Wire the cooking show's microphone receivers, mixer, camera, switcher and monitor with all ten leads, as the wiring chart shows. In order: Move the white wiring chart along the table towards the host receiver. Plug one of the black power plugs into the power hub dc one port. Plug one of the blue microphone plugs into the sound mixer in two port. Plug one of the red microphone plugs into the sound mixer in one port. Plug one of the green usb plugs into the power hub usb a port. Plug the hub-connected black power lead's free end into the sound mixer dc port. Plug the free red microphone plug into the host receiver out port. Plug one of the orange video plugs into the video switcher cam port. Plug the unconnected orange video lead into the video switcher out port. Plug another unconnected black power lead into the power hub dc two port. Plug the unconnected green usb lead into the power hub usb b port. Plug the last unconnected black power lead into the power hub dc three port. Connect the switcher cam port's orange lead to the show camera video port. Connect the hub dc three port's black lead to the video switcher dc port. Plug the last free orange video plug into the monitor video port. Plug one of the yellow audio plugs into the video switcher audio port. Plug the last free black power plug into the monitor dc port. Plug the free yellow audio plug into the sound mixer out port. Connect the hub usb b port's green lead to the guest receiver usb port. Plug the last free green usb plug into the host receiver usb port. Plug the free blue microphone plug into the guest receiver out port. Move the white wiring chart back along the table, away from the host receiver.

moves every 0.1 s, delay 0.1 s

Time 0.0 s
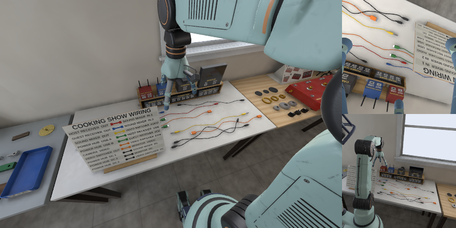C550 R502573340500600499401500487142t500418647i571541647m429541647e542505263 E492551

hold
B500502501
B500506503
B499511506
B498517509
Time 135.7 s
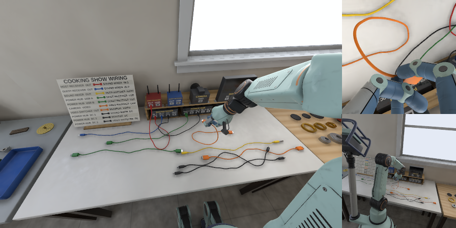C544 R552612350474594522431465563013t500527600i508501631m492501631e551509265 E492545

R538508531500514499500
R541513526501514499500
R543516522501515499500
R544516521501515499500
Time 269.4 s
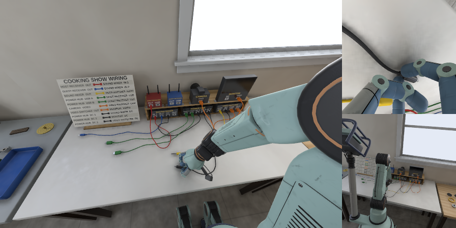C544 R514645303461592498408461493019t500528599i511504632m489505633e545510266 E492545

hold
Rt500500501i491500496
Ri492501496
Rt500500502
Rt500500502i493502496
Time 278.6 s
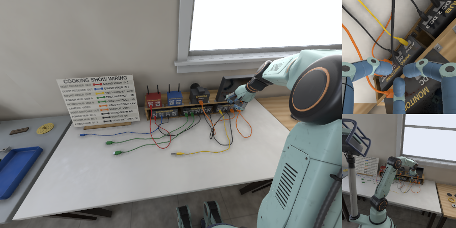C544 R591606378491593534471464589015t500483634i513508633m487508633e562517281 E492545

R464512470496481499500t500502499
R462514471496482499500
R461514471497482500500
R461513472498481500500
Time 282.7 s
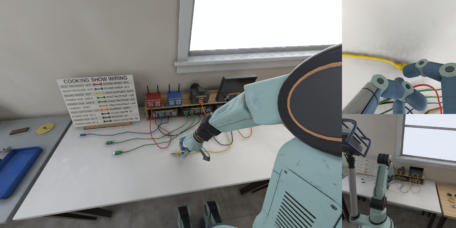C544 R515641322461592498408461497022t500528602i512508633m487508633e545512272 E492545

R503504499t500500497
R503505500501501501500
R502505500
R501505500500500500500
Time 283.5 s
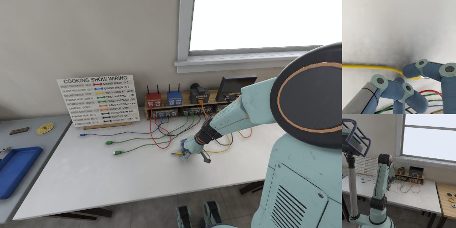C544 R517645321461592499408461498022t500528600i512508633m487508633e545514276 E492545

R500505500
R500499500t500500498
R500499500
hold
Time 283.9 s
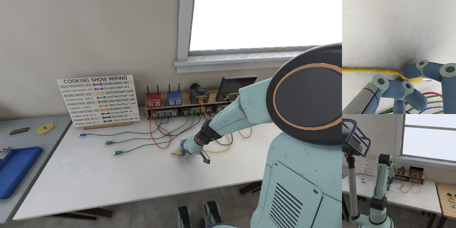C544 R517646322461592499408461498022t500528600i512508632m487508633e545514276 E492545

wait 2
Rt500500501
R499500500
R495499500t500500502
R492499499t500500502
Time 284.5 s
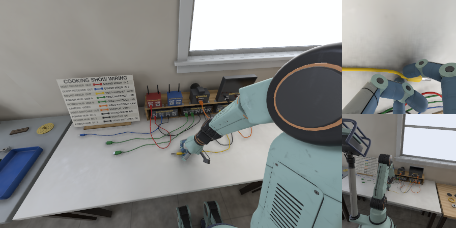C544 R516646322461592499408461498022t500528600i512508632m487507633e545514276 E492545

R495499500
Rt500500498
R500500500
hold
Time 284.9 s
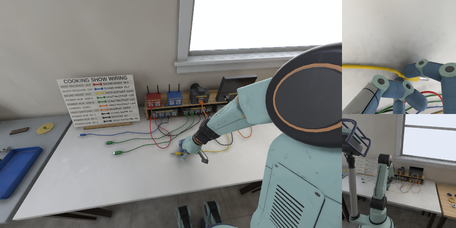C544 R514646321461592499408461498022t500528599i512508632m487507633e545514276 E492545

Ri494496501m506496501
Ri492495496m509495496
Rt500500501i491495495m509495495
Ri490494491m510494491
Rt500500502i489496491m511496491
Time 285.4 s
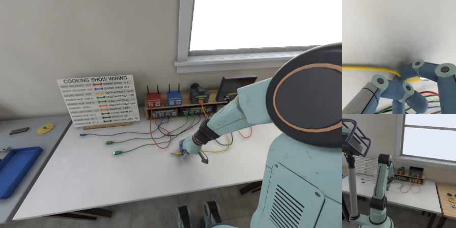C544 R514646321461592499408461498015t500528600i509503632m491503632e545514276 E492545

Rt500500502i489497491m512498491
Ri489499493m512500492
Rt500500498
hold
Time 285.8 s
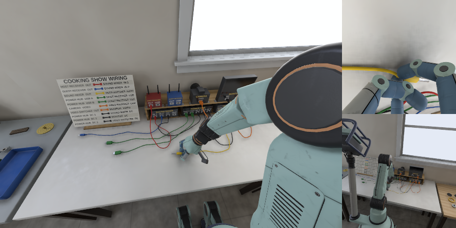C544 R514646321461592499408461498014t500528602i508501630m492501630e545514276 E492545

hold
R500489500499505499500
R500477501499510497500
R499472502499514497500
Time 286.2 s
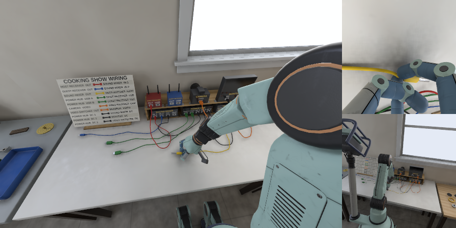C544 R515642321462592501408462503014t500528599i508501630m492501630e545512270 E492545

R498472506498516497500
R497476511498517497500
R496481514499517497500
R496487517499517497500
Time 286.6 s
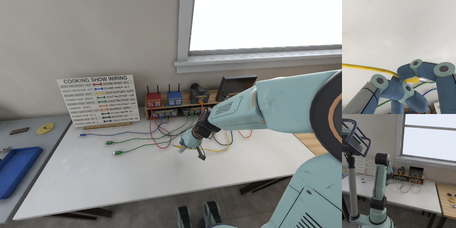C544 R514631325467594507409467526014t500528599i508501630m492501630e546508262 E492545

R495492520499517498500
R494496523499517499500
R494498523500517499500
R494499523501518498500
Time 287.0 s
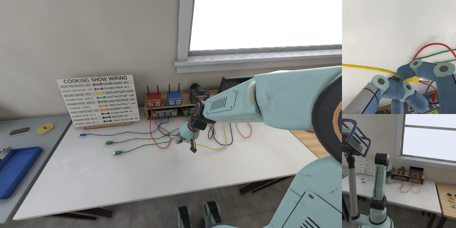C544 R512628335473595513418470549014t500528599i508501630m492501630e544509264 E492545

R494499524501518499500
R493499524501517500500
R494500524501517499500
R493500525501518500500
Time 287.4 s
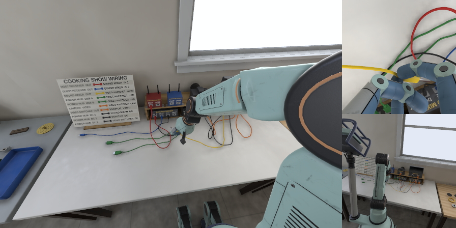C544 R509628345479596521433471569014t500528599i508501630m492501630e542512270 E492545

R493501524502518500500
R494503523502517500500
R494505522502517501500
R495510520503517501500
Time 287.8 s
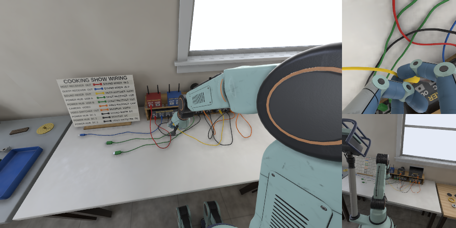C544 R507629356486595527453470583014t500528599i508501630m492501630e539515276 E492545

R495514519503517501500
R497516520503517502500
R501517522504517502500
R503514521504514502500
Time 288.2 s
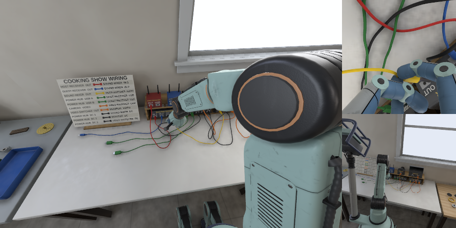C544 R505635365492594534477466591014t500528599i508501630m492501630e535520284 E492545

R503510516502509501500
R502505510501505501500
R501502503501502500500
R500500500
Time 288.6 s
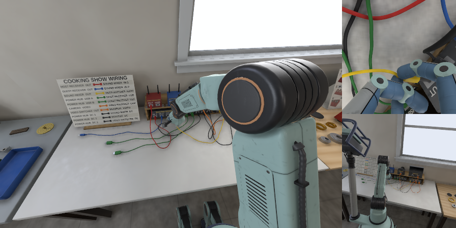C544 R507639371495593537489463592014t500528599i508501630m492501630e534523287 E492545

hold
hold
R500500501498501500500
R500500503495503500500
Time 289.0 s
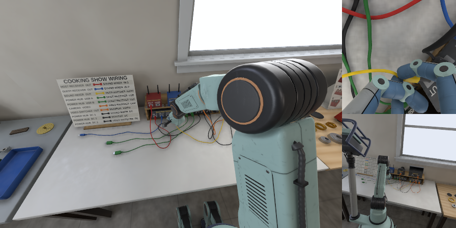C544 R506639371495593537489463592014t500528599i508501630m492501630e534523287 E492545

R501501505
R502502505
R502502505
R501502505
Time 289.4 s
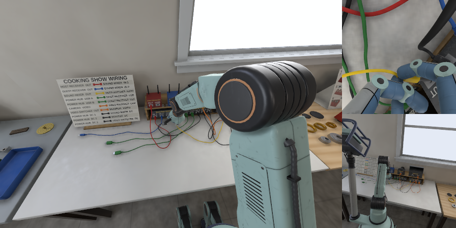C544 R507639373496594533491467594014t500528599i508501630m492501630e533525290 E492545

R500501505
R499500504
hold
hold
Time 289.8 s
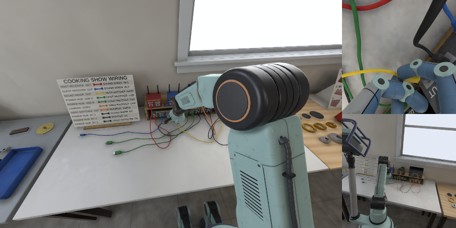C544 R507640375496594533491467594014t500528599i508501630m492501630e533526291 E492545

hold
R500499503
R499499506501500500500
R499500507
R499500507501499500500
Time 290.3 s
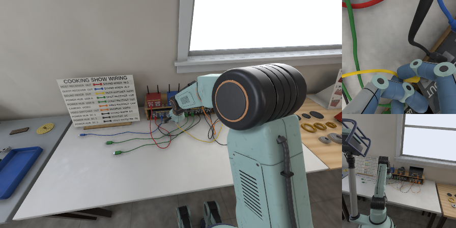C544 R507640376496594534491466594014t500528599i508501630m492501630e533526292 E492545

R499500508502499500500
R499500509
R499500508501499500500
R499500508
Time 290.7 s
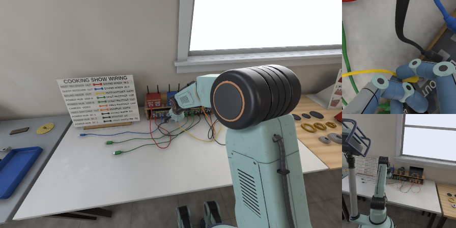C544 R506640379496594535490465593014t500528599i508499629m492499629e533527293 E492545

R499500510502500500500
R498500511502500500500
R498499511502499501500
R498500512
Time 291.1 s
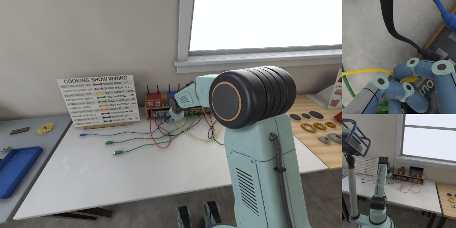C544 R506639382496593537489463592015t500528599i508496627m492496627e532528294 E492545

R499500511501499500500t500500501
R499500510502499500500i492504498
R499500509t500500502m507504498
R499500507t500500502i491505498
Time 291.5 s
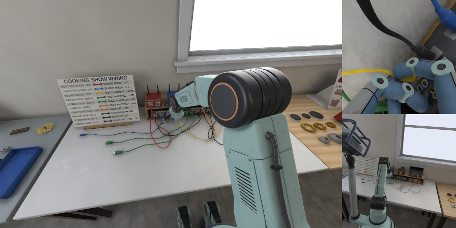C544 R506640384495592539488461591016t500528600i509494627m492494627e532529295 E492545

R499500503
R500500498
R501500494
R501501492t500499497
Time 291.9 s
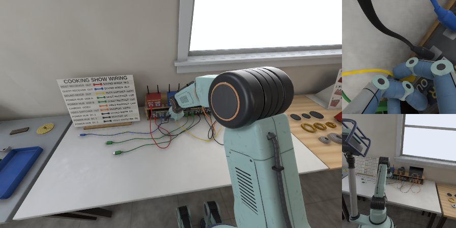C544 R506639383495592539488460591015t500528602i508497628m491497628e533528293 E492545

R501501494t500499498i491501495m508501495
Rt500500499i491498494m509498494
hold
Rm509498494
Rt500490514i502505503m499504503
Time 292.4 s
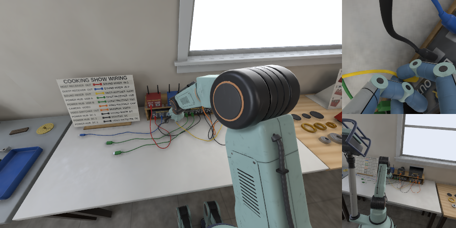C544 R506640381495592539488460591014t500528600i508501630m491501630e533527292 E492545

R501500496t500463530i506507503m495507503
R501500495i506508503m495508503
R501500496t500474517i505507502m495507502
R501498496t500481509i501502500m499502500
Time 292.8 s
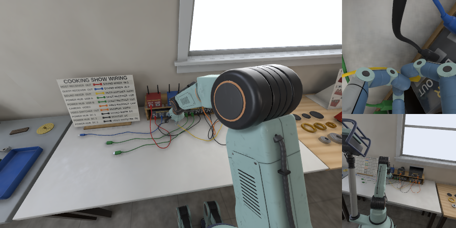C544 R506639380495592539488460591005t500497627i513508633m487508633e533526292 E492545

R501490494499498499500t500484506i499499499m501499499
R501482491498495499500t500485505
R501476481497490499500
R501474472497486498500t500502500
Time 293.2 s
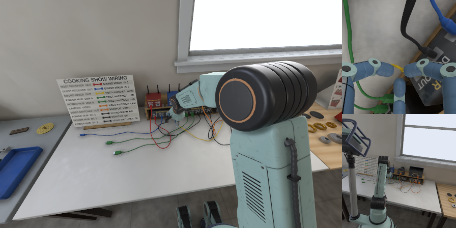C544 R507634376494593537483462591018t500480634i513508633m487508633e535522286 E492545

R498474468497484497500t500506499
R493477467496483497500t500507498
R487480468496482498500
R482481469497482499500
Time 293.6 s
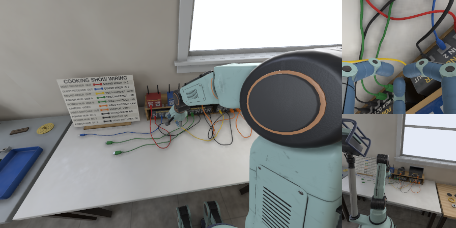C544 R505623362489594531460467586014t500485633i513508633m487508633e539514274 E492545

R479482470497483499500
R476483470497483499500
R474487472497483499500
R472492475497482500500
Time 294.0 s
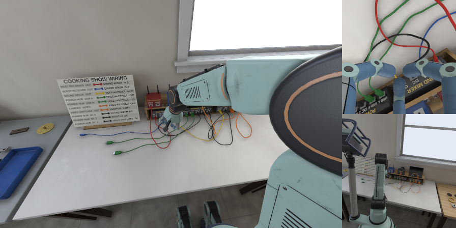C544 R495615349483596524438471573013t500486632i513508633m487508633e540510266 E492545

R467500481497482500500
R463508485498482501500
R461512487499483501500
R461511487499483502500
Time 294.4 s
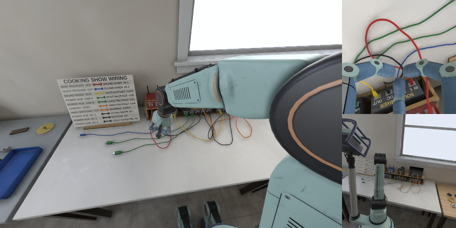C544 R480617340478596516421473555013t500486632i513508633m487508633e535512269 E492545

R461511487499482502500
R461511488499483502500
R461511487499483503500
R462510487500483503500
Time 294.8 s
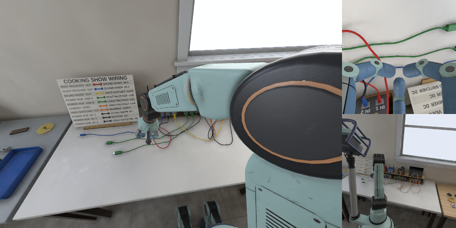C544 R462621334473596508410472533013t500486632i513508632m487508633e528516274 E492545

R462511487500483503500
R461512487500483504500
R461513487501483504500
R464515488501483504500
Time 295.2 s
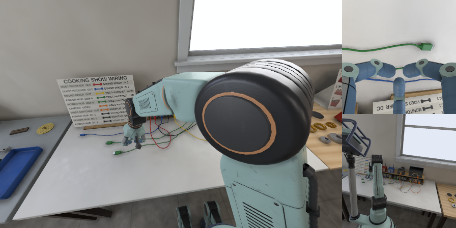C544 R445626329467595500406468508013t500486632i513508632m487508633e519522278 E492545

R468520490501484505500
R474526492501486505500
R485525496501490504500
R494520499501493502500
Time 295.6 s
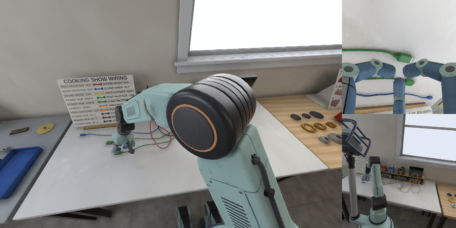C544 R432636324463593494408462486013t500486632i513508632m487508633e510529283 E492545

R499511500
R500504500
hold
hold
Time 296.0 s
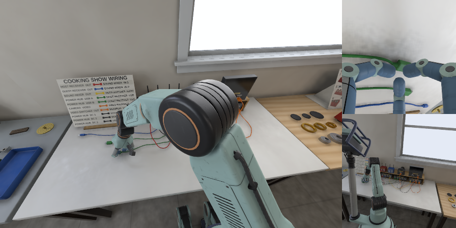C544 R431640324462592493410461482013t500486632i513508632m487508633e509530284 E492545

Rt500507503
Rt500509503
Rt500515494
Rt500517489
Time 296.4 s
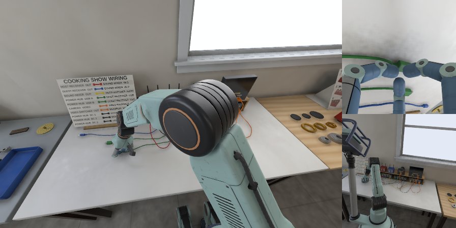C544 R431640324462592493409461482007t500495634i513508632m487508633e509530284 E492545

Rt500516489
Rt500515487
Rt500514486
Rt500513486
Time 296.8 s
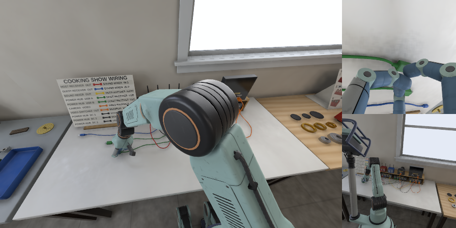C544 R431640324462592493409461482014t500515618i513508633m487508633e509530284 E492545

Rt500512485
Rt500509487
hold
hold
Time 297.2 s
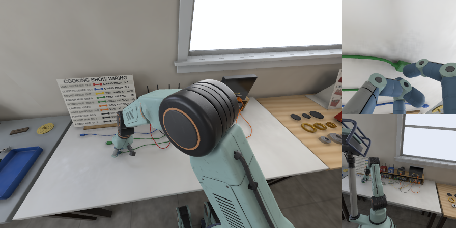C544 R431640324462592493409461482022t500527602i513508633m487508633e509530284 E492545

R501501500
R502502501500500501500
R503504501t500500501
R504504501
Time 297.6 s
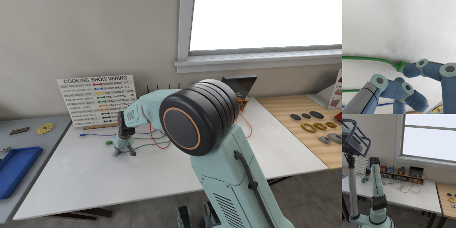C544 R432641324461592493410461482022t500528601i513508633m487508633e510530285 E492545

R504504501
R504504501t500500498
R503505500500501500500
R501506500
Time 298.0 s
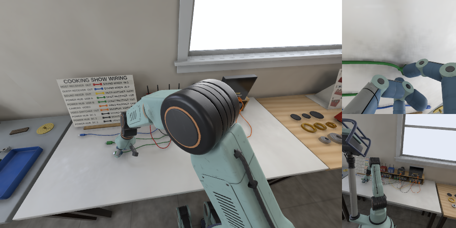C544 R434643325461592493410460483022t500528600i513508633m487508633e510531285 E492545

R500506500
R500505500
R500505500t500500501
R500505500
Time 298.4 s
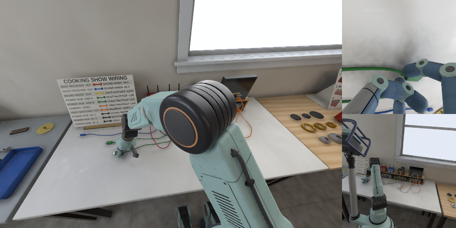C544 R434646325461592493410461483022t500528599i513508633m487508633e509532286 E492545

R500505500t500500502
R500506500
R500500500
Rt500500498
